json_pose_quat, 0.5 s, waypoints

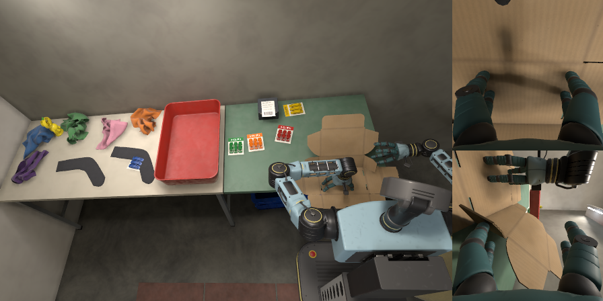R 484 -145 124, 2 98 -18, 1 18 98, 112, tips 18 -68 131, 19 66 131, -19 66 131, -19 -66 131. L 371 33 14, 1 0 -100, 0 100 0, 112, tips 19 66 131, 19 -66 130, -19 -66 131, -19 66 131. Base. Camera -194 391 1390, 50 14 -85, 2 -99 -15
{"right": {"position": [0.484, -0.145, 0.124], "rotation": [0.006, 0.008, 0.768, 0.640], "gripper": 0.112, "thumb": [0.018, -0.068, 0.131], "index": [0.019, 0.066, 0.131], "middle": [-0.019, 0.066, 0.131], "ring": [-0.019, -0.066, 0.131]}, "left": {"position": [0.371, 0.033, 0.014], "rotation": [0.004, 0.001, 1.000, 0.000], "gripper": 0.112, "thumb": [0.019, 0.066, 0.131], "index": [0.019, -0.066, 0.130], "middle": [-0.019, -0.066, 0.131], "ring": [-0.019, 0.066, 0.131]}, "base": [0.000, 0.000, 0.000]}

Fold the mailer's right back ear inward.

{"right": {"position": [0.432, -0.092, 0.125], "rotation": [0.002, 0.008, 0.766, 0.642], "thumb": [0.019, -0.066, 0.132]}, "left": {"position": [0.370, 0.033, 0.006], "rotation": [0.000, -0.002, 1.000, -0.001], "gripper": 0.102, "thumb": [0.019, 0.061, 0.134], "index": [0.019, -0.057, 0.134], "middle": [-0.019, -0.068, 0.130], "ring": [-0.019, 0.063, 0.133]}}
